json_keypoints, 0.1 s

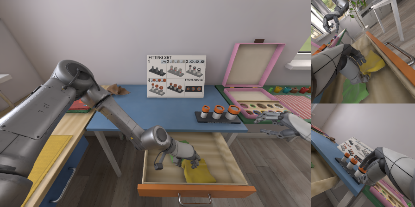R 479 -472 862, 56 32 -77, 66 38 64, 28, tips 15 29 134, 26 73 135, 6 73 136, -11 44 71. L 378 -141 714, 0 -17 -99, 0 99 -17, 42, tips 14 -21 134, 26 -79 136, 7 -80 135, -11 -43 71. Base. Head 0 38. Camera 140 -3 1258, 79 0 -62, 0 -100 0
{"right": {"points": [412.4, -510.0, 954.2, 463.4, -480.9, 846.9, 495.0, -462.6, 877.4], "thumb": [15.1, 29.1, 133.9], "index": [25.9, 72.8, 135.2], "middle": [6.3, 72.8, 135.6], "ring": [-10.6, 43.9, 70.9]}, "left": {"points": [378.4, -120.3, 832.7, 378.0, -110.4, 709.1, 378.0, -171.3, 719.7], "thumb": [13.8, -21.5, 133.8], "index": [25.8, -79.4, 135.6], "middle": [6.8, -79.6, 135.1], "ring": [-10.6, -43.3, 71.0]}, "base": [0.0, 0.0, 0.000], "head": [0.001, 0.663]}

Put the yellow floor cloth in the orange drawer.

{"right": {"points": [412.5, -509.8, 954.3, 463.6, -480.6, 847.0, 495.1, -462.3, 877.5], "thumb": [15.1, 29.8, 133.7], "index": [25.7, 73.6, 135.3], "middle": [6.4, 73.0, 135.4], "ring": [-10.6, 43.9, 70.6]}, "left": {"points": [378.0, -120.8, 817.8, 377.8, -111.2, 694.3, 377.8, -172.0, 705.0], "thumb": [13.6, -21.6, 133.6], "index": [25.7, -79.4, 135.5], "ring": [-10.6, -43.3, 71.1]}, "base": [0.1, 0.2, 0.000]}
